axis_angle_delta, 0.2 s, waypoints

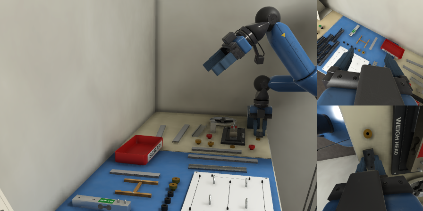R 356 -144 13, 0 0 -100, 99 10 0, 27. L 479 409 362, 68 33 -66, 43 -90 0, 94. Base. Camera 268 1574 497, 31 -93 -21, -95 -31 0

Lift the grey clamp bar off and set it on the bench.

right position: 0.0 0.0 -0.1; rotation: -0.25 -0.65 -0.72 0.3; gripper: 3.9
left position: 0.0 0.0 0.0; rotation: -0.37 0.84 -0.39 0.4
